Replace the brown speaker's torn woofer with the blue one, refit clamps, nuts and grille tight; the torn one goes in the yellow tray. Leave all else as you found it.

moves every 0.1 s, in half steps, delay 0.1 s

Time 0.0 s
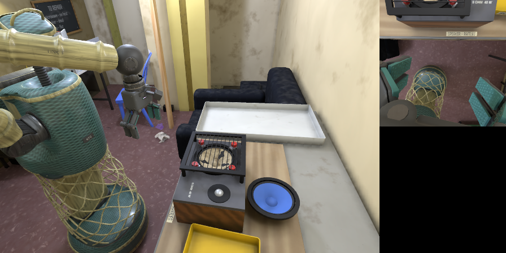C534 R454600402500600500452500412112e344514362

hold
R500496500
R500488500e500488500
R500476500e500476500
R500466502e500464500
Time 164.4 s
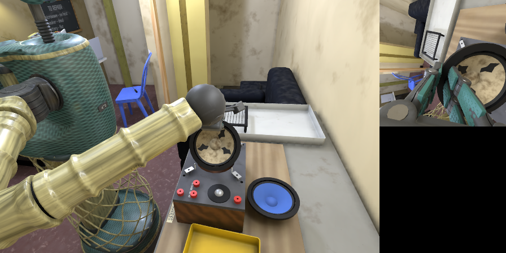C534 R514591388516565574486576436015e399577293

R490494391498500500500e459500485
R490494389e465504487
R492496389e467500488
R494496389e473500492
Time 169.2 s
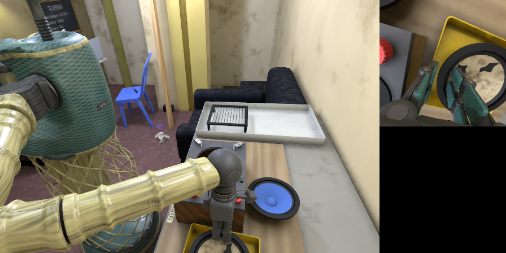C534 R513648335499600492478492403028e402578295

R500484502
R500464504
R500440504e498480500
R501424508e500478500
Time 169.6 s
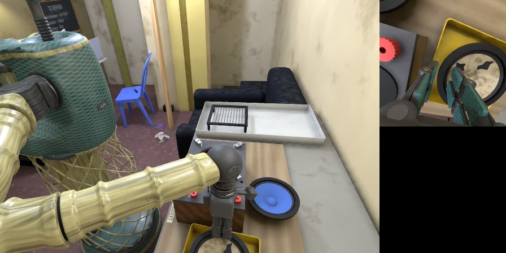C534 R513643335499600492478492403028e402576295

R512416521
R529412536
R554430558e566474535
R573456576e585486548
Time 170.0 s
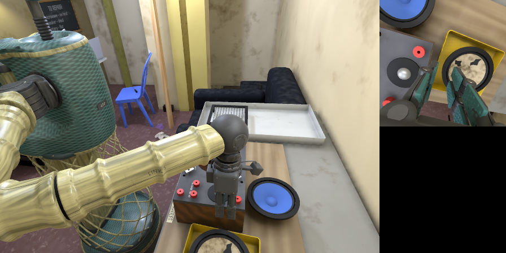C534 R519623343499600493478492403028e410568299

R582482584e594488559
R584490584e595492565
R584494586e591498569
R584498586e587496573
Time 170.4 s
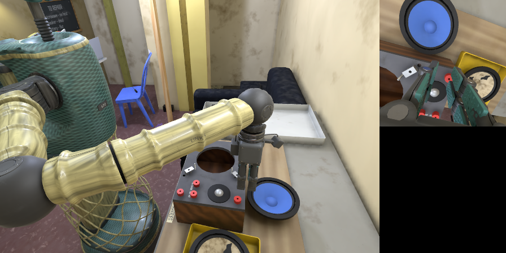C534 R535620358498600492478492403028e425567309

R584504586e586502579
R584506584e582504582
R580520580e576508584
R573536574e568516581
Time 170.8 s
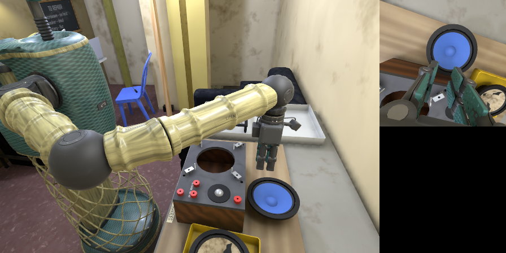C534 R555622379498600493478492403028e448567331

R547552548e540526551
R519560515e511530515
R500556494e502530498
R497550492
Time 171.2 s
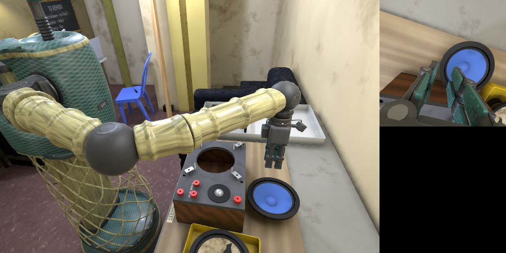C534 R562632385498600492478492403028e454571338

R500530498
hold
hold
hold
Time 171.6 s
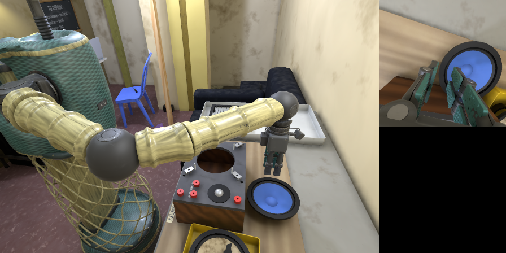C534 R562637384498600492479492403028e454575337

hold
hold
hold
R500500500
hold
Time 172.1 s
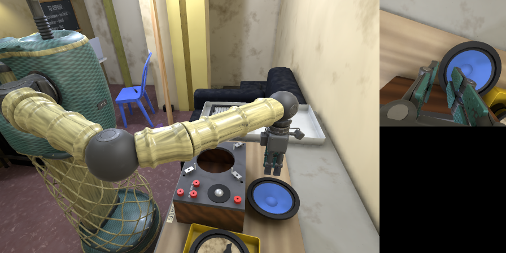C534 R562637384498600492479492403028e453575337

hold
hold
R502528498502500500500
R502554496
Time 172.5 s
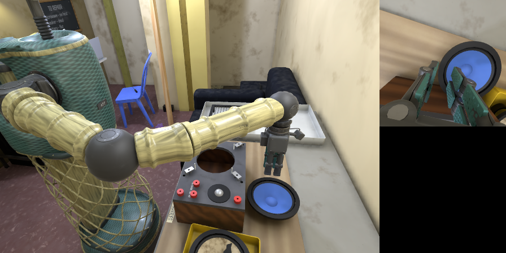C534 R562638384499600493478492403028e453575337

R502556496e500532502
R502536498
R500520500
R500508502
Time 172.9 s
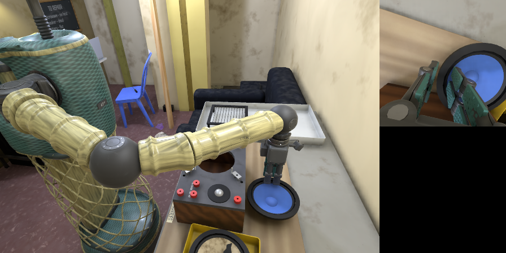C534 R562648383498600493479493403028e454580338

hold
R500502500
R498500500500500500472
R498500500
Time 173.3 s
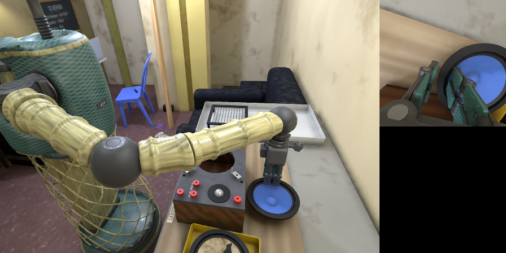C534 R562649383498600493478493403028e454580338

hold
hold
hold
hold
R500492496504500500500
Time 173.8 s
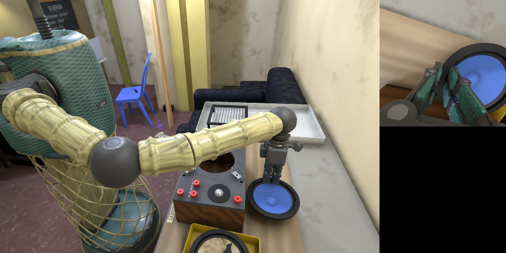C534 R562649383498600494479493403015e454581338

R499486492510500499500
R497476488518500495500
R497470488525500494500
R497466488529500494500e469516464
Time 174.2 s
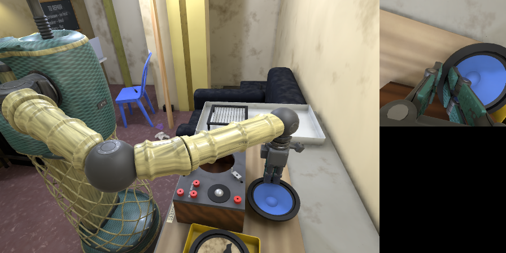C534 R562647382500600502478502402015e451581334

R497466488533500492500e467520461
R495466484533500492500e463522461
R493464481535500493500e466522465
R494468475535500493500e466524467
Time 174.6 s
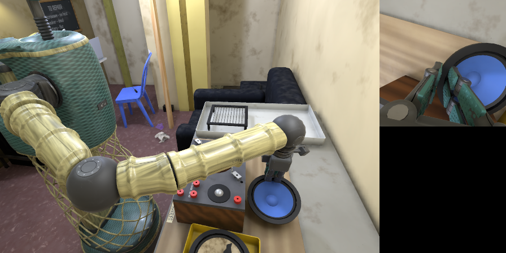C534 R561641378505596527479527406015e443586326

R494474471533500492500e464528469
R492476471533500492500e468532474
R492478469533500492500
R492476467531500492500
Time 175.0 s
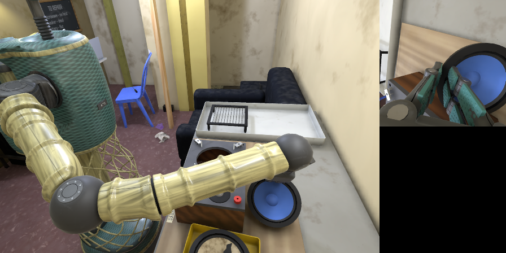C534 R560636373511585552482553417015e436593319

R492472467529500494500
R492464467527500494500
R492458469525500494500e481516489
R493454483514500497500e488504493
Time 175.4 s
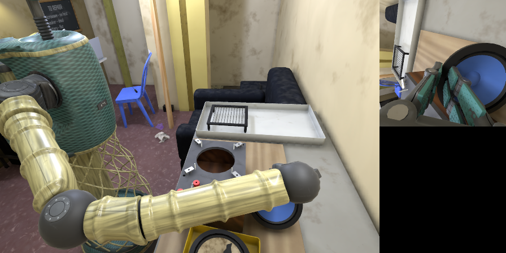C534 R559631365515570570485572432015e430598315

R498448496e500488498
R502430504
R498414506
R489400507e501460492
